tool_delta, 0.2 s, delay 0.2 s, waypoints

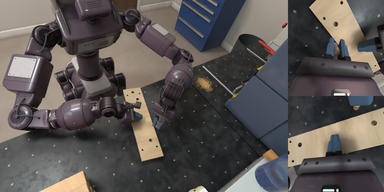R 56 737 433, 79 61 11, 14 0 -99, 0. L 142 695 382, -22 90 -37, -86 0 51, 14. Camera 1635, 9 79 61, 99 -11 0

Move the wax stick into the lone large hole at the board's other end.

R494501505500498501500 L540489532495500513486
